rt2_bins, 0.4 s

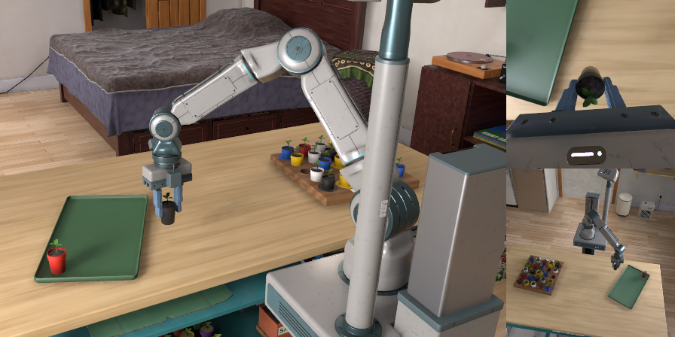R 453 340 100, -1 0 -100, 12 -99 0, 41. Base. Camera -780 771 779, 81 -44 -40, -46 -89 3

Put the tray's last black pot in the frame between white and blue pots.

0 143 55 138 127 129 104 252 128 128 128
